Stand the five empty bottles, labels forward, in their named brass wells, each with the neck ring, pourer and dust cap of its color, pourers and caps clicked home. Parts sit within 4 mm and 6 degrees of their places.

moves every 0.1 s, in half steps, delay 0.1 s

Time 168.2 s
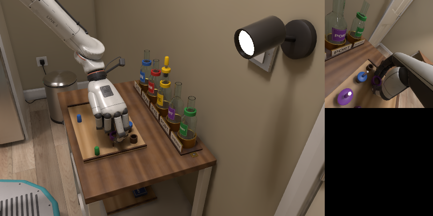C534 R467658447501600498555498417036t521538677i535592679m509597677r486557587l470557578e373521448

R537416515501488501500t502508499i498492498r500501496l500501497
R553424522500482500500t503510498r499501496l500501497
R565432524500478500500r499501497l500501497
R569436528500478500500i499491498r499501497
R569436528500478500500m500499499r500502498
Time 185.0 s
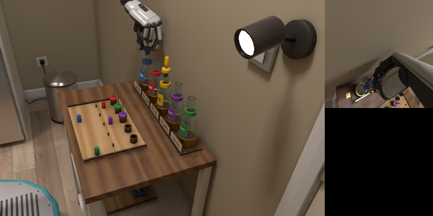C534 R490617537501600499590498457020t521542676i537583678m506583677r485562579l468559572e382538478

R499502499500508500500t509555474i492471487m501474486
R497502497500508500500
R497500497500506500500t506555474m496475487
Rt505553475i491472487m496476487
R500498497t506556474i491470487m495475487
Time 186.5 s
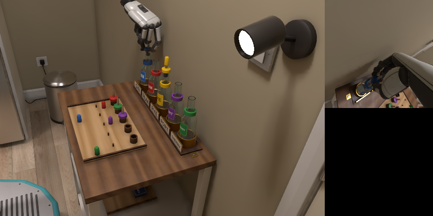C534 R490618537502600499588498452018t524542676i541585679m507578675r485562579l468559572e382540479

Rt500499500i498502500m497500500
Rt500499499i499502499
Rt500498499i499504499m499505501r500499502l500499502
Rt499493500i498510499m502516502r500500505
Rt499489500i497512499m504522502r500499506l501497507
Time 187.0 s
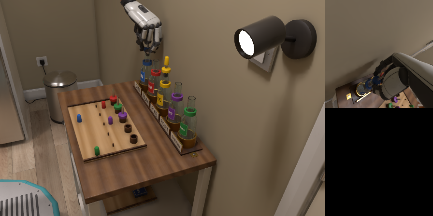C534 R490618537501600498588498452026t523539676i537591679m501581675r485561580l468559573e383540480

Ri498508499m504516502r500497509l501499504
Rt500498500m504507501r500497507l502498507
Rt500502501i499500501m504501501r500499503l501499506
Ri499499501r500500503l501499505
R498482496m501500500
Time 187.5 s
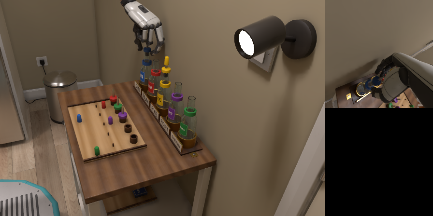C534 R490618537501600499588498452048t522531677i534601678m508600678r485558590l469555583e383540479

R498460496l501500501
R494446480m500501500r500499502
R487446458501498501500
R482478434
R475522417500496500500
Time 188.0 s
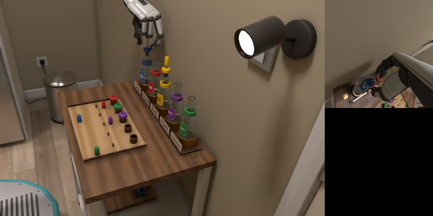C534 R488608531501600499588498453047t522532677i534600679m509601678r486557594l470555584e378532473

R471554413500496500500
R472556412500496500500
R472554412500496500500
R471554411500496500500
R471552413500496500500
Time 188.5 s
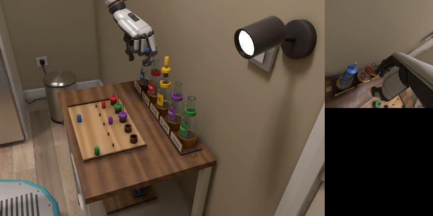C534 R481622508501600500590499457047t522532677i534600679m509601678r486557594l470555584e369521459

R471554413499496501500
R471556411499496501500
R474554413499494499500
R472552415
R473550420500496500500
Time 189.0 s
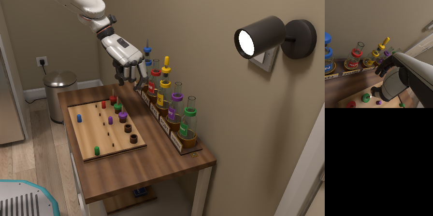C534 R474638484501600499592499462047t522532677i534600679m509601678r486557594l470555584e364517450

R481546441
R489542468
R495528487499500499500
hold
hold
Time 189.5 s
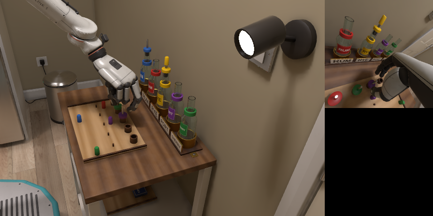C534 R470649474501600500593499463047t522532677i534600679m509601678r486557594l470555584e366517449

hold
hold
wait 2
R499498501
hold
hold
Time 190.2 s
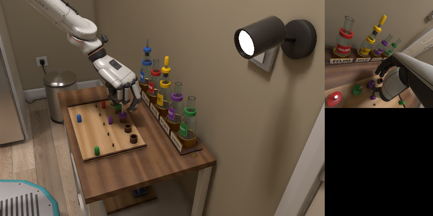C534 R471648474502600499593498463047t522532677i534600679m509601678r486557594l470555584e366517449

R499516499
R497532497
R497538497
R500534497
R499532499
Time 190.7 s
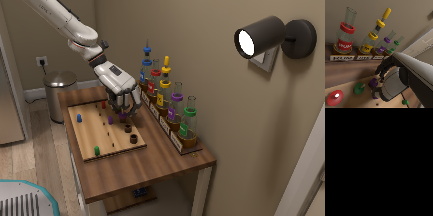C534 R470656474501600499593499463047t522532677i534600679m509601678r486557594l470555584e370520451

R499526499
R499516499
R499504499
hold
hold
Rt500504499i500495499m500498500
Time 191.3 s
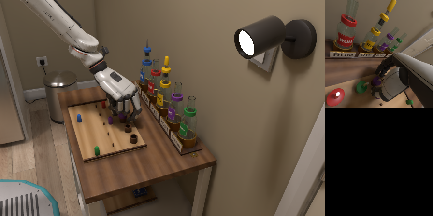C534 R470660474501600500593498463047t522532677i534600679m509601678r486557594l470555584e373521452

Rt500506499i500493499m500495500
Ri500494500
Rt500503500i500496500m500495500
Rt500502500i500496500m500495500
Rt499503500i500495500m500495500
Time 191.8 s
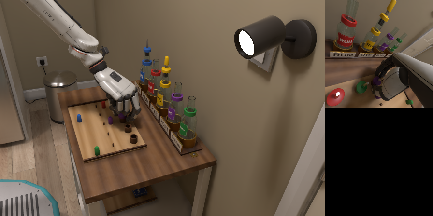C534 R470660474501600499593498463034t522538676i534592678m509594678r486557594l470555584e373521452

Ri500496500m500495500
Rt500503500i500495500m500495500
Rt500499500i500499500m500495500
Rm500495500
Rt501504499i500497499m500499499
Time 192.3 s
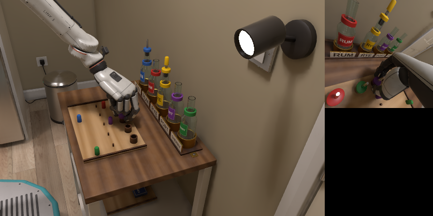C534 R470660474501600499593498463028t521538676i534588678m509587678r486557594l470555584e373521452

Rt501513497i499494498m500497498r500500497l500501497
R499496499t501513497r500500496l501501496
R499480499t501513497i499494498m500495498r500500496
R499464499t501514497i499493498r500500496l501501496
R499450499r500501496
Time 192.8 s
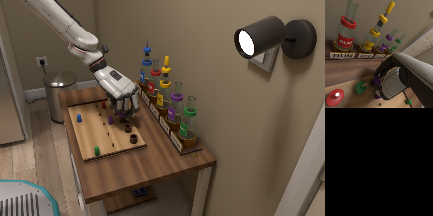C534 R470656474502600499593498463025t521541676i534587678m509587678r486557589l470557580e370520451

R504440498i499492498m500494498r500501496l501501497
R527430497t501515497r500501496l500501497
R551426495t501516496i498491497m500493497r500501496l500501497
R566428493t502518495i498490497m500492496r500501496l500501497
R573432491r500501496l500501497
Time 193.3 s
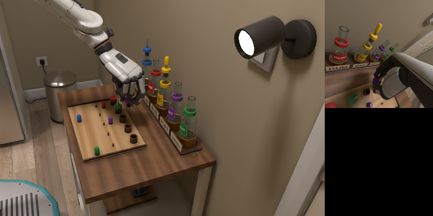C534 R480638473502600499593498463024t521541676i534587678m509587677r486559582l469558574e367518448

R576434491t502519495r500501497
R576434491m499492497r499502498
R576432491
R576432491
R576432491
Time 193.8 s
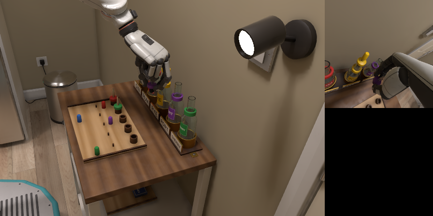C534 R501620471501600499593499463024t521541676i534587678m508587677r485560580l469559572e376522448

R573434491
R573438491
R568450492
R545486495
R520516499
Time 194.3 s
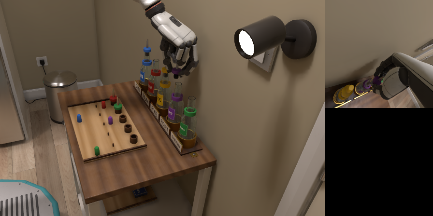C534 R520607469501600499593499463024t521541676i534587678m508587677r485560580l469559572e388530449

R504518498
hold
R499498499
hold
R499500499
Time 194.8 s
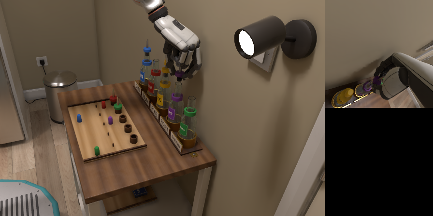C534 R521610469502600499593498463024t521541676i534587678m508587677r485560580l469559572e388530449

R496504499503500500500
R497508497506500500500
R497512497
R499512499503500500500
R497514500
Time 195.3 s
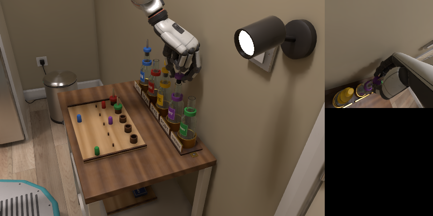C534 R521612469502600502593499463024t521541676i534587678m508587677r485560580l469559572e388530449

R499514499
R499518499
R499522499
hold
R497504500
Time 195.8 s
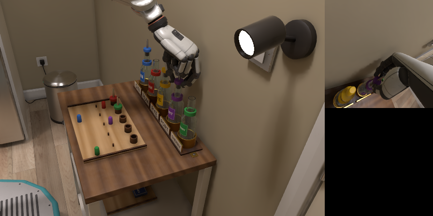C534 R521618469501600502593499463024t521541676i534587678m508587677r485560580l469559572e389531449

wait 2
Rt502524493i497487496m500490496
R499498499t505541484i496478492m499481492r500500501l501500501
R499508499t507553475i495471488m499475488
R499520499t507553475r500501500
R496532499t507554474i495470487m499474487r500501499l500500499
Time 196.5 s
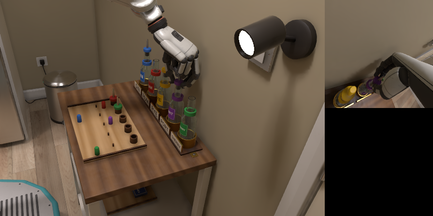C534 R521618469502600502593499463022t521543676i534586678m508586677r486560581l469559573e389531449

R496544499
R496554499t507554474i493472489
R497560497
R497562497
R496558496
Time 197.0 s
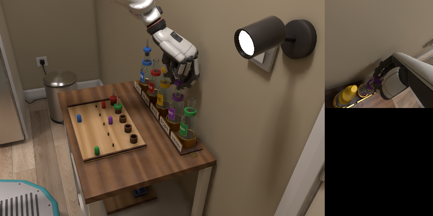C534 R521618469504600503593497464020t519543675i536582677m506586677r486561580l469559572e389531449

R496544496
R497526494
R498512496
R497498497
R497488497
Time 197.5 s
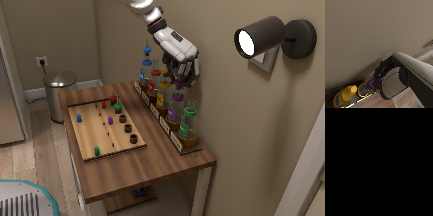C534 R521618469502600502593499463020t520544675i536583678m506587677r486561580l469559572e389531449

R497482497
R499482499
R497488500
hold
hold
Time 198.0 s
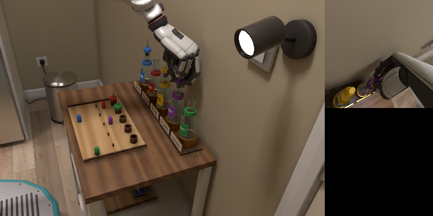C534 R521616469502600502593499463020t520544676i536584678m506587677r486561580l469559572e389531449

R497502497500498500500
R497508497500496500500
R499510499
R497508500501498501500
R497504500
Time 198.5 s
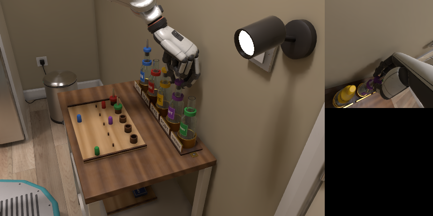C534 R521618469502600502594499465020t520544676i536584678m506587677r486561580l469559572e389531448

R497500497500498500500
hold
R497500500
R497502500t505541484i494480492m501478490
Rt501515496i498493498m501492497
R499502499t500499500i500501500m500501500
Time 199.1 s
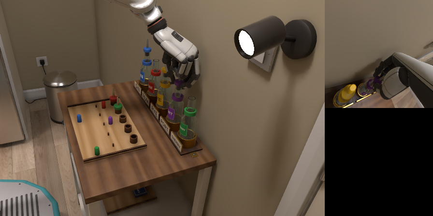C534 R520618469502600502594499466020t520544676i536584678m506587677r486561580l469559572e389530448

hold
Rt500499500i500502500m500502500
Rt500499500i500502500m500502500
Rt500496500i499507500m500506500r500499502l500499502
Rt501491500i499515499m502513500r500498506
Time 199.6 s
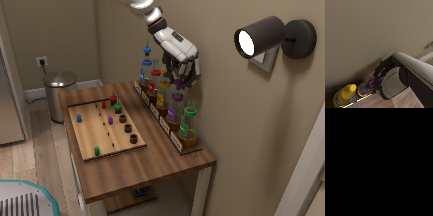C534 R521618469502600502594499466027t520540676i537587678m506590678r486561580l469559572e389531448

Rt501489500i498513500m502511500r500498505l501497507
Rt501491500i498507500m502505500r500498509l501499504
Rt501499500l501498507
Rt500503500m501499500r500499507l501499506
R497494500r500500503l501499505
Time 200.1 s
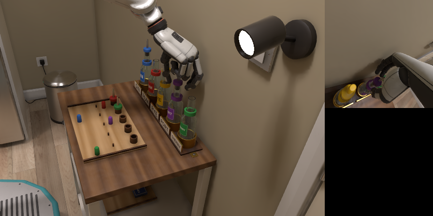C534 R521618469502600502594499466050t521530676i534601678m508601678r486557591l469556581e389531448

R497476500r500500502
R499454499
R500426500
R499406501
R492396503
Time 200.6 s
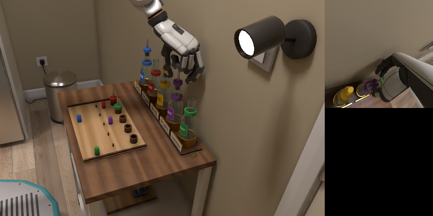C534 R521607469502600502594499466047t521532676i534601678m509601678r486557594l470555584e386529448

R478410507
R453458516499500501500
R429514524499502501500
R422554526
R425568523
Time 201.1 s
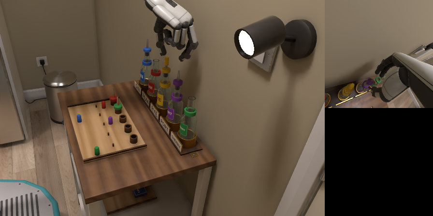C534 R509596473502600502594499465047t521532676i534601678m509601678r486557594l470555584e375521448

R429574521499500501500
R430574523499502501500
R429574524499502501500
R430572523
R430572523499500501500
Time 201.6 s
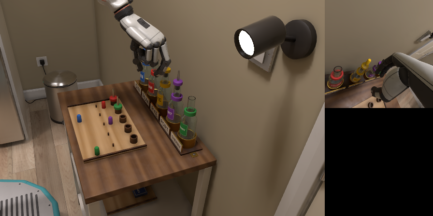C534 R490616480502600501593498464047t521532676i534601678m509601678r486557594l470555584e366517448

R429574521
R429572521499502501500
R432570521
R434570521499502501500
R440566518
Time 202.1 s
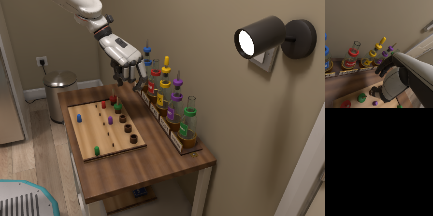C534 R471637486502600500593498463047t521532676i534601678m509601678r486557594l470555584e362517451

R459556512
R480542504
R494522500
hold
hold
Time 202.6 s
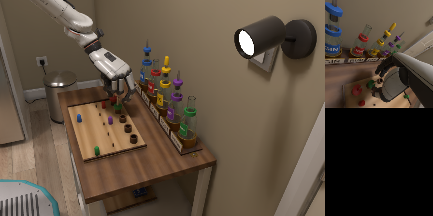C534 R464649489502600499593498463047t521532676i534601678m509601678r486557594l470555584e364518454

hold
R499514499
R500530497
R498538496
R499534499
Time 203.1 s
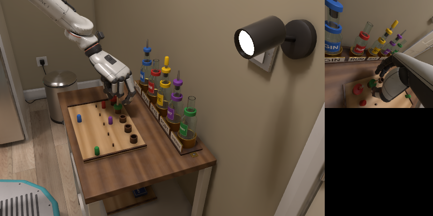C534 R464653489501600499593499463047t521532676i534601678m509601678r486557594l470555584e367520456

R499530499
R499526499
R499514499
hold
hold
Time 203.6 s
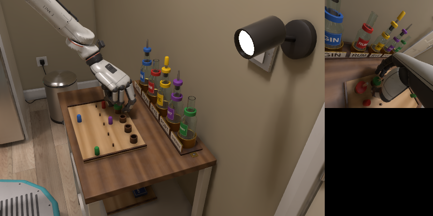C534 R464660489501600499593499463047t521532676i534601678m509601678r486557594l470555584e370522458

Rt500501500i500497500m500498500
Rt500504500i500495500m500496500
Ri500495500m500496500
Ri500495500m500496500
Rt500503500i500495500m500496500
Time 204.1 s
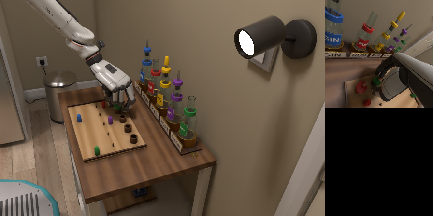C534 R464660489501600499593499463038t521536676i534595678m509596678r486557594l470555584e370521458

Ri500495500m500496500
Rt500503500i500495500m500496500
Rt500503500i500495500m500496500
Rt500503500i500495500m500496500
Rt500499500i499499500m500496500
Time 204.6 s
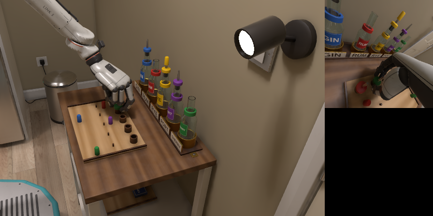C534 R464660489501600499593499463028t521539676i534588678m509589678r486557594l470555584e370521458

Rm500496500
Rm500496500
Rt500504499i500497499m500500499
Rt501512498i500494498m500497498r500500497l500501498
R499496499r500500496l501501496
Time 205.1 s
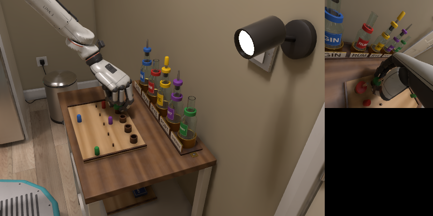C534 R464660489501600499593499463026t521539676i534587678m509587677r486557593l470556584e370521458

R499480499t501513497i499493498m500495498r500500496
R500460497t501513497r500500496l501501496
R501444496i498492498m500494498r500500496l501501497
R507434493r500501496l501501497
R530430479r500501496l500501497
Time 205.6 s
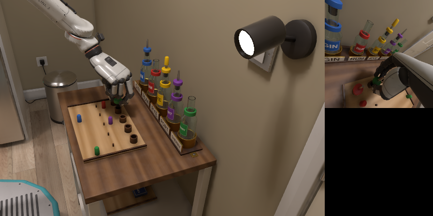C534 R465649488502600500593498463025t521540676i534586678m509586677r486558586l470557578e365518454

R558432464t501515497i499491498m500493498r500501496l500501497
R574438452t501513497i499492498m500495498r499501496l500501497
R577440449t501514497m500494498r499501496l500501497
R577440449t502517496i498491497m499493497r499501497
R577440449t502519495i498490497m499492497r500502498
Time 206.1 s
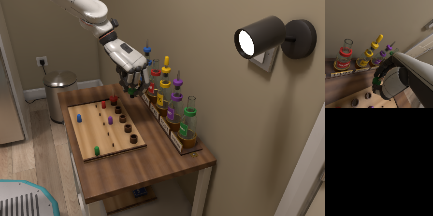C534 R484631476501600500593499463024t521540676i534586678m509586677r486559580l469559573e367518448

R576442450l500500499
R576442450t502519495r500502499
R577442449t502516496i498491497m500493497
R577440449t502514496i498492497m500494497
R576440450t502513497m500495498
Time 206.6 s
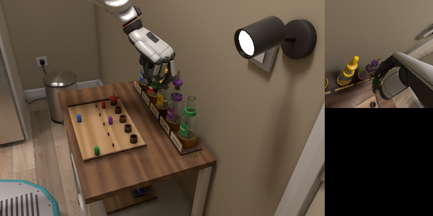C534 R505616462501600499593499463024t521540676i534586678m509586677r486561579l469559572e376522445

R576442450t502515496i499491497m500494498
R577442449t501513497i499492498m500495498
R576448450
R569474455501500499500
R556508462t501515496i498491497m500494498
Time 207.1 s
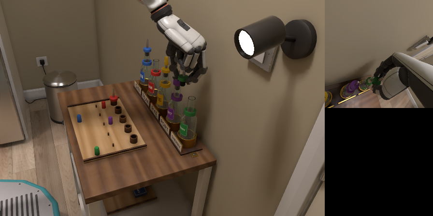C534 R526603449500600499593500463025t522540676i534586678m509586677r486561579l469559572e391531442

R533532476500500497500t502518495m500493497
R510536493t502519495i498489496m500492497
R499522499
Rt501516496i498491497m500494497
Rt501513497i499492498m500495498
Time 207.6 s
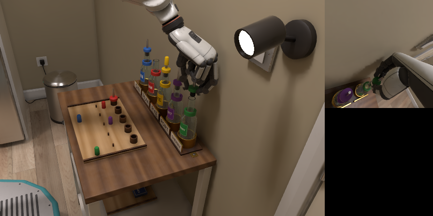C534 R531610445501600499593499463024t521540676i534586678m509586677r486561579l469559572e395535441

hold
hold
hold
R496498502
hold
hold
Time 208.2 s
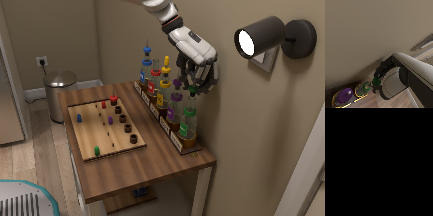C534 R531610446501600499593499463024t521540676i534586678m509586678r486561579l469559572e395535441

hold
R499506499501500499500
R497512497504500498500
R497516497
R497516497
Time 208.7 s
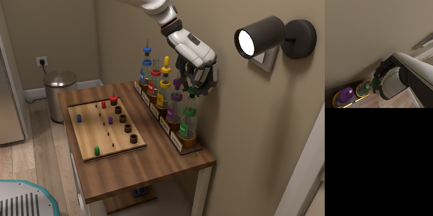C534 R531612446502600501593499463024t521540676i534586678m509586678r486561579l469559572e395534441

R499522499
R499524499
R497514500
R497502500
hold
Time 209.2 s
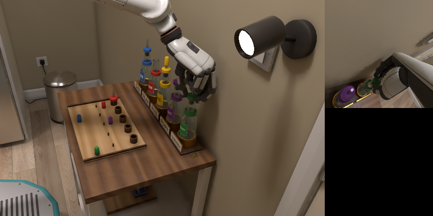C534 R531617446502600501593499463024t521540676i534586678m509586678r486561579l469559572e395535441

Rt502513497i498492497
Rt503518495i498490496m499493497r500500501l501500501
Rt504530490i497484494m499487494l501500502
R497500500t505540485i496479492m499483492l501500501
R497510500m499483492
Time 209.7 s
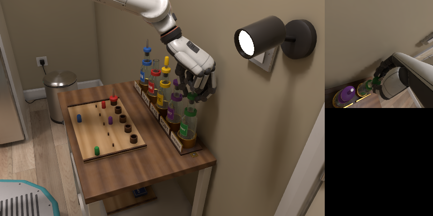C534 R531617446502600501593499463023t522541676i534586678m509586677r486561580l469559573e395535441

R499520499t505540485i496477492m499482492r499500499
R497530500t505542484i495476491m499481492l500500499
R496542499t506548480i495474489m499478490
R496552499t506553476i495473489m499476488
R496560499t507555474i495471488m499475487
